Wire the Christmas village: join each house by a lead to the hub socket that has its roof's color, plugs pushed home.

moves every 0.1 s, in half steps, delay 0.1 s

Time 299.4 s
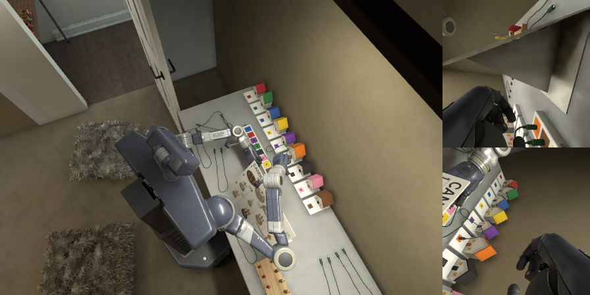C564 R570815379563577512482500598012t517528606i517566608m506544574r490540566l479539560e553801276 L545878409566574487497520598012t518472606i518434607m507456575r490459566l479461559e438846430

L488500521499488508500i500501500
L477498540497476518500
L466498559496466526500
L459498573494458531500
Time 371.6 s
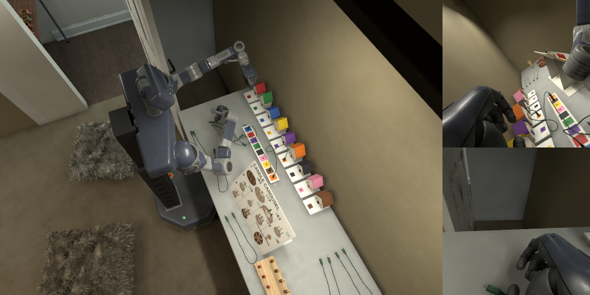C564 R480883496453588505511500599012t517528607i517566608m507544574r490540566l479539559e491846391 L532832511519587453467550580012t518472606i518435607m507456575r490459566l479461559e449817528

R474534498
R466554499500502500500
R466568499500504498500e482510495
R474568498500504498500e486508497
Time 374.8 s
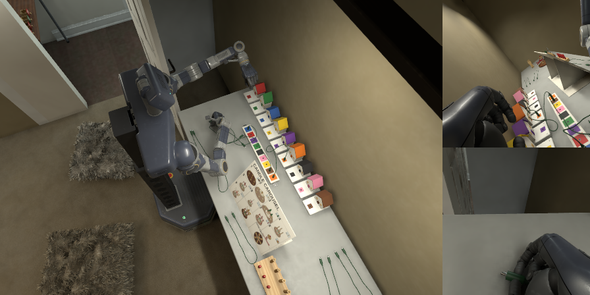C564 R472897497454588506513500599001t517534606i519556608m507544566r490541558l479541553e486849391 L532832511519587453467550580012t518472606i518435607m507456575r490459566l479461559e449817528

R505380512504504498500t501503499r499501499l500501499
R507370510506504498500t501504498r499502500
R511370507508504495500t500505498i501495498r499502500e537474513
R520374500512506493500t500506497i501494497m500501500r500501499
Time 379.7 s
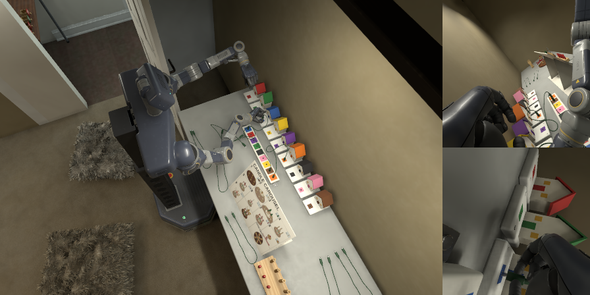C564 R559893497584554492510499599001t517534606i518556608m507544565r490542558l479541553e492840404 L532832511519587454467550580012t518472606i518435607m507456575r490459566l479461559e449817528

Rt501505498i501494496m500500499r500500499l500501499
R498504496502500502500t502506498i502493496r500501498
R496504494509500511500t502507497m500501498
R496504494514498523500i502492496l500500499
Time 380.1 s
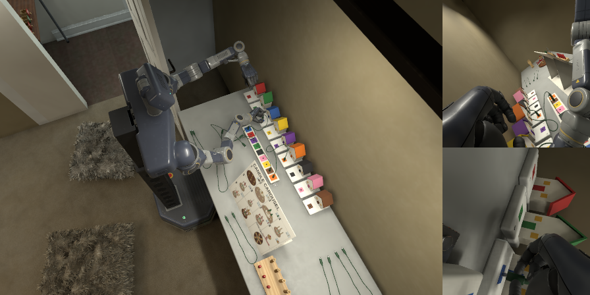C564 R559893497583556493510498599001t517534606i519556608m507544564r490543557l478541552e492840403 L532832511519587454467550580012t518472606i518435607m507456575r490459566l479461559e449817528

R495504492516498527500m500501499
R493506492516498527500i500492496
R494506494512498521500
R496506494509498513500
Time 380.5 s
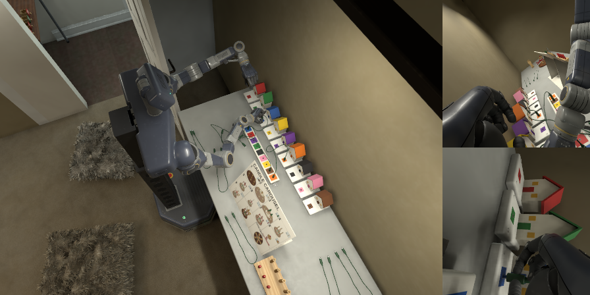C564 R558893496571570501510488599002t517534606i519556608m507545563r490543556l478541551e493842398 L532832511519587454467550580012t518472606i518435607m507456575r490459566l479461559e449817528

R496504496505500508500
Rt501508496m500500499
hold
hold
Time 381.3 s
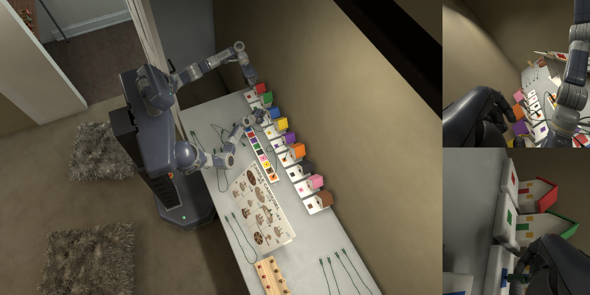C564 R557893496568573504511485598000t517535606i518557609m507544564r490543557l479541552e493842397 L532832511519587454467550580012t518472606i518435607m507456575r490459566l479461559e449817528

R496512496502498500500m500500499r500500499l500500499
R494516496t505528479
R496520496504500502500i507472476
R496522496504500502500
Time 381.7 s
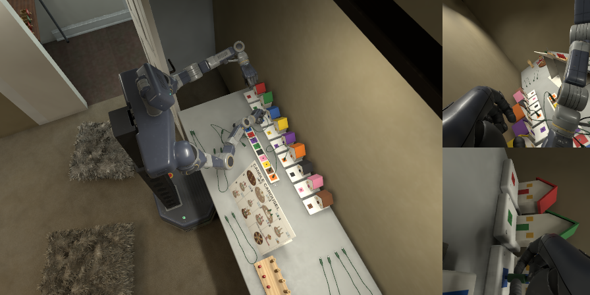C564 R557894496568573505510484598000t516536606i518557609m507545563r490543556l478541551e493842397 L532832511519587454467550580012t518472606i518435607m507456575r490459566l479461559e449817528

R494524496504500502500
R496524496
R496526496502500500500
R496522496502500500500t507527480i507470474
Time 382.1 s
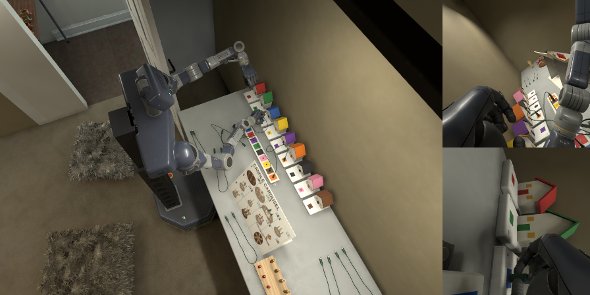C564 R557896496568573508510481598000t514537605i518558610m507545563r490543556l478541551e491843397 L532832511519587454467550580012t518472606i518435607m507456575r490459566l479461559e449817528

hold
hold
hold
R494514496t507524483i507473477
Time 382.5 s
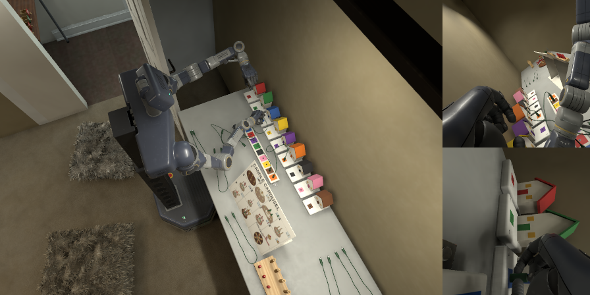C564 R557896496568573509510479597000t514537605i518558610m507545563r490543556l478541551e491843397 L532832511519587454467550580012t518472606i518435607m507456575r490459566l479461559e449817528

R494510496t505513493i503485488m499499504r500499504l500499501
R494508496t503497500i500501495m499498508r500498508l501498506
R494506496500500500500t503491501i499508497m500499507r500498506l501498508
R492502497t503489501i498509497m500500506r500499504l501499506
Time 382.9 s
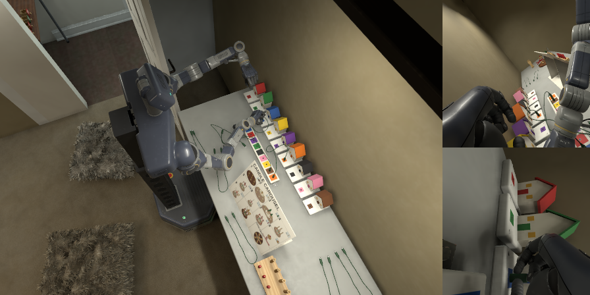C564 R557896496568573508510480597002t517535605i518560607m506543570r490541562l479539556e491844397 L532832511519587454467550580012t518472606i518435607m507456575r490459566l479461559e449817528

R490494497t501492501m500500503r500500504l500500503
R480480496t500497500i499502500m500501504r500500504
R467464492i500500501l500500501e502508476
R451452492t500501500i500499501e498512470
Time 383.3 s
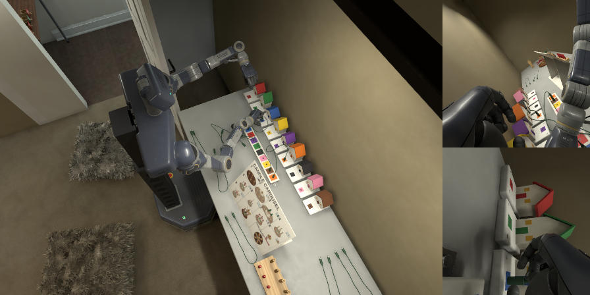C564 R552892495568573508510480597013t517527606i517567607m506544574r490541566l478539559e490846393 L532832511519587453467550580012t518472606i518435607m507456575r490459566l479461559e449817528

R443448490e490514473
R443452490e488512479
R453460492r500500499
R465474495
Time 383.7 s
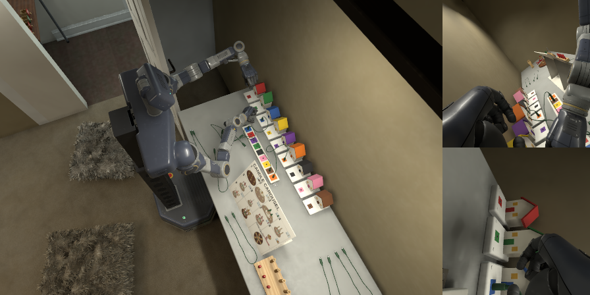C564 R541881494568573508510480597012t518528606i517566608m506544575r490541567l478539560e487849388 L532832511519586453467550580012t518472606i518435607m507456575r490459566l479461559e449817528

R480486496
R492494497
R498498496
hold
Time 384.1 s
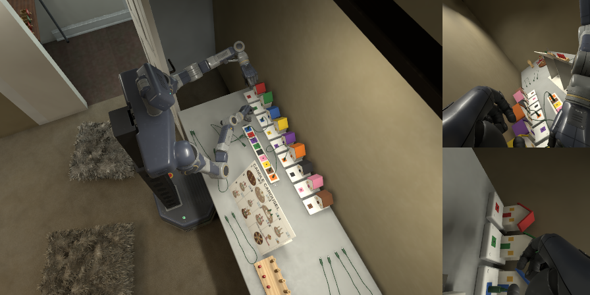C564 R538879493568573508510480597012t518528606i517566608m506544575r490541566l478539560e486849387 L532832511519587454467550580012t518472606i518435607m507456575r490459566l479461559e449817528

hold
R501484492507512510500i500499500
R505466486512526521500
R504454478516538531500
R504448472523546534500
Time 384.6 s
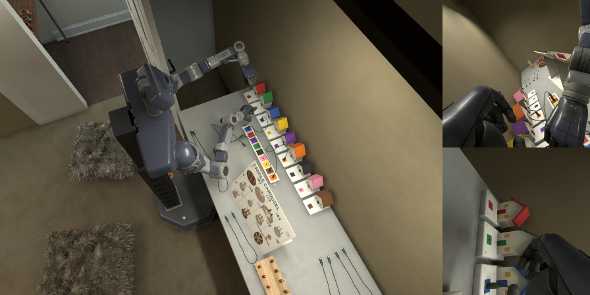C564 R539874491561579504525476594012t517528606i517566608m506544575r490541566l478539560e486849388 L532832511519587454467550580012t518472606i518435607m507456575r490459566l479461559e449817528

R502450468525552532500
R500456468524554530500
R496462468526556526500
R491470467526558524500
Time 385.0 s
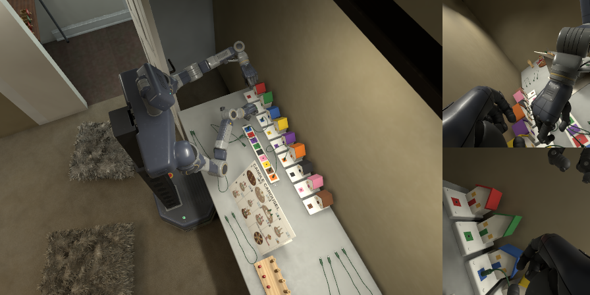C564 R538864485540592501564471571012t517528606i517566608m506544575r490541566l478539560e484849392 L532832511519587454467550580012t518472606i518435607m507456575r490459566l479461559e449817528

R485480465526558522500
R483486465523560518500
R479496463521560516500
R475502464521560514500
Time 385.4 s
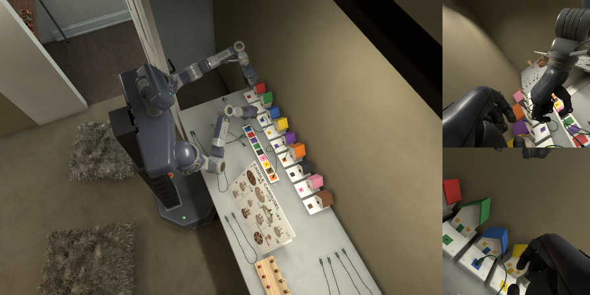C564 R534860478526596505592473530012t517528606i517566608m506544575r490541566l478539560e481849396 L532832511519587454467550580012t518472606i518435607m507456575r490459566l479461559e449817528

R469512464519562515500
R465522465517562515500
R461534465517562517500
R459546463515560517500
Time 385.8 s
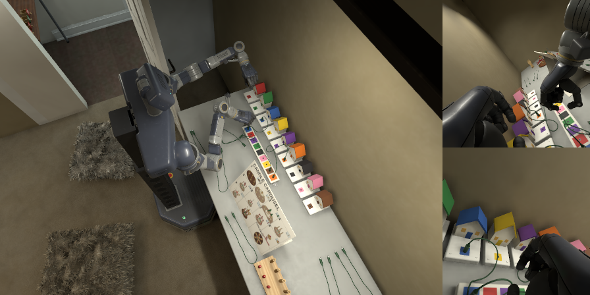C564 R527863471518598509597484481012t517528606i517566608m506544575r490541566l478539560e476850400 L532832511519587454467550580012t518472606i518435607m507456575r490459566l479461559e449817528

R459558467513554515500
R464564473511548515500
R475560482507532512500
R487548491504516506500
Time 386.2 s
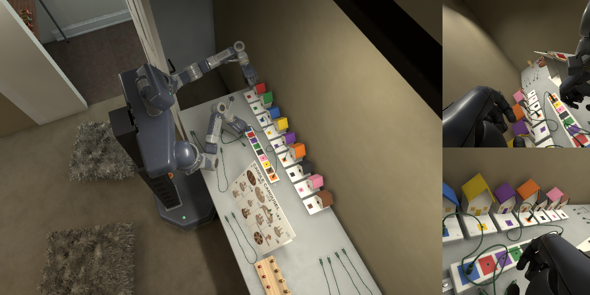C564 R519875465511598513583498445012t517528606i517566608m506544575r490541566l478539560e472851400 L532832511519587454467550580012t518472606i518435607m507456575r490459566l479461559e449817528

R496528496502506502500
hold
hold
hold
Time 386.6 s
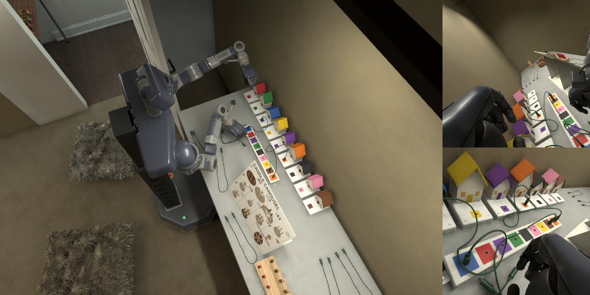C564 R518880464510598514581500441012t517528606i517565608m506544575r490541566l478539560e471851399 L532832511519587454467550580012t518472606i518435607m507456575r490459566l479461559e449817528

hold
R502522502502508500500
R505544508502516498500
R505560512502528498500
R507564514504536498500
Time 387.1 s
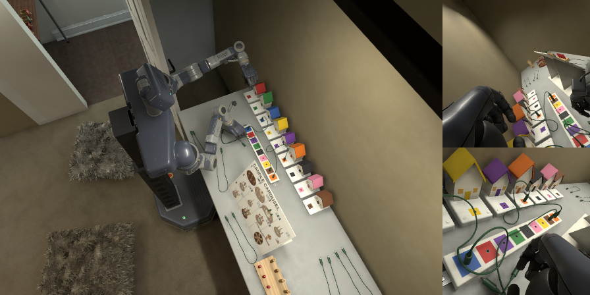C564 R519886466512598514576500434012t517528606i517565608m506544575r490541566l478539560e471850403 L532832511519587454467550580012t518472606i518435607m507456575r490459566l479461559e449817528

R507566512504530498500
R507562508504520498500
R504548504
R504532502
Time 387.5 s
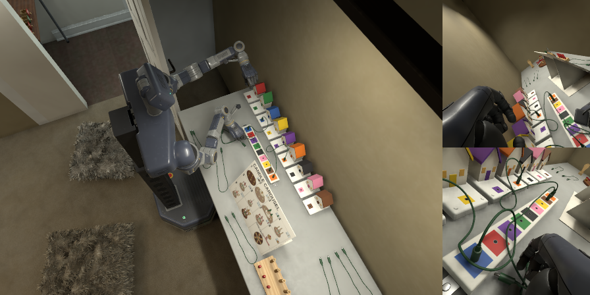C564 R520900468516598513561500421012t517528606i517565608m506544575r490541566l478539560e472847409 L532832511519587454467550580012t518472606i518435607m507456575r490459566l479461559e449817528

R502516500500500500500
hold
hold
hold
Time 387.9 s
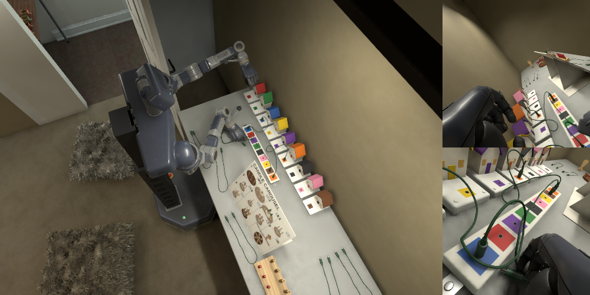C564 R521903468516598513561500420012t517528606i517565608m506544575r490541566l478539560e472846410 L532832511519587454467550580012t518472606i518435607m507456575r490459566l479461559e449817528

Rt500505500i501495500
hold
Ri501495500
Ri500495500
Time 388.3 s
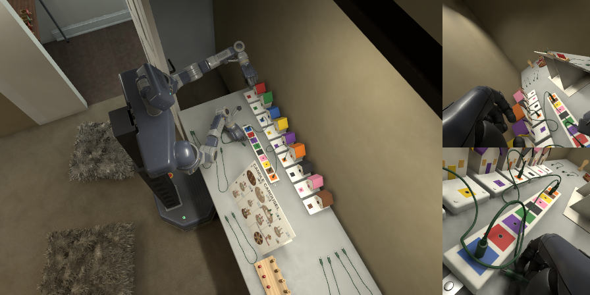C564 R521903468516598513561500420005t518532606i518561608m506544575r490541566l478539560e472846410 L532832511519587454467550580012t518472606i518435607m507456575r490459566l479461559e449817528

Rt500501500i500495500
Rt500502500i500495500
Rt500503500i501495500
Rt500500499i500499499
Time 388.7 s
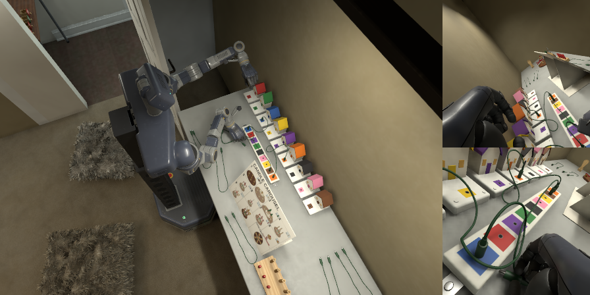C564 R521903468516598513561500420002t517534607i518557609m506544575r490541566l478539560e472846410 L532832511519587454467550580012t518472606i518435607m507456575r490459566l479461559e449817528

Rt501503498i501496498m500500498r500500499l501500499
Rt501505497i501494496m500500497r500500497l501500497
Rt500506497
Rt500507497i501493496m500500497r500500497
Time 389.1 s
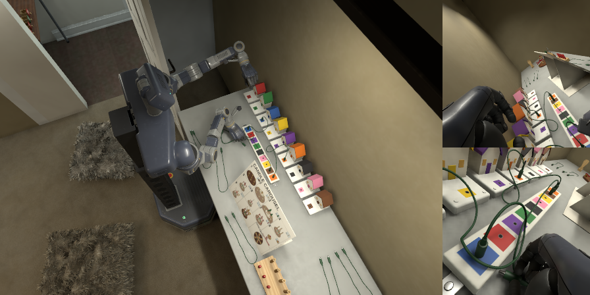C564 R521903468516598513561500420001t518534606i519556608m507544572r490541564l479539557e472846410 L532832511519587454467550580012t518472606i518435607m507456575r490459566l479461559e449817528

Rm500500497r500500497l501500498
Ri501492496m500500497l501501498
Rm500500497r500500497l501501498
R484494503502498500500t501508496i502492496m500500497l500500498
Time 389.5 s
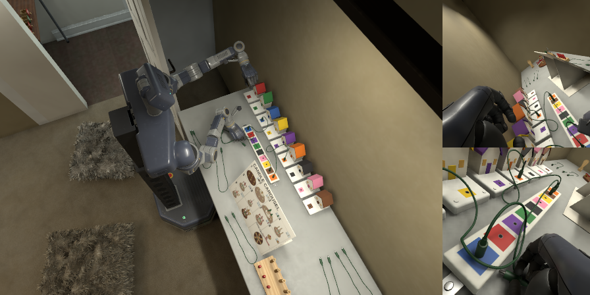C564 R521903468516598513561500420001t518534606i518556608m507544569r490541561l479540555e472846410 L532832511519587454467550580012t518472606i518435607m507456575r490459566l479461559e449817528

R459478515504496500500i502491495m500500497r500501497l500500498
R432462525508486497500t501509496m500500497l500500498e487510489
R412452531516472497500t500509496m500500497r500501497l500501498
R404448533522460498500m500500497r500501498
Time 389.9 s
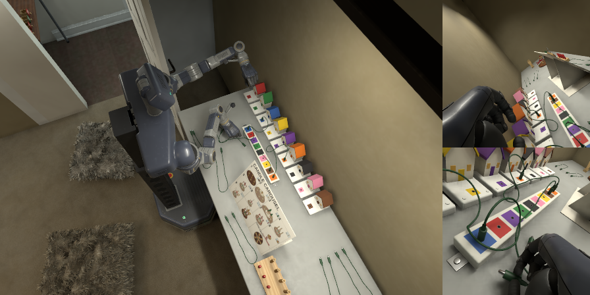C564 R507895474516596521570504428001t518534607i519556608m507544565r490541558l479540552e468849406 L532832511519586453467550580012t518472606i518435607m507456575r490459566l479461559e449817528

R406446533524454500500
R408448531526448500500
R410450531528446502500m500501499r500501499l500501499
R414452533528444502500
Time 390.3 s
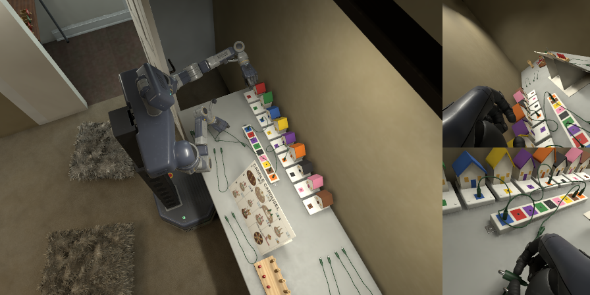C564 R487883483504590543591515461001t518534607i519556608m507544563r490542557l479541551e463854396 L532832511519587453467550580012t518472606i518435607m507456575r490459566l479461559e449817528

R418454532528442502500
R420456530528440504500
R424456530529438506500
R430456527529438508500
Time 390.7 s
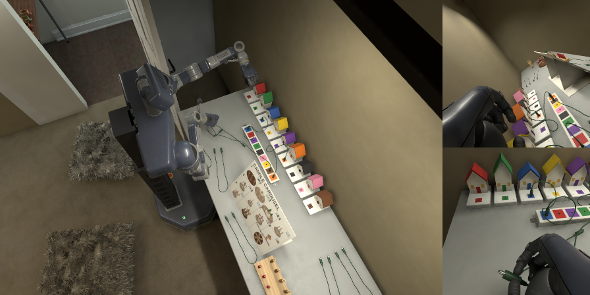C564 R468872491478579557597521509002t518534607i519556608m507545562r490543556l478542551e461857386 L532832511519587453467550580012t518472606i518435607m507456575r490459566l479461559e449817528

R438454525529438508500
R447448520529438508500
R459440515529440510500
R475434508529444512500
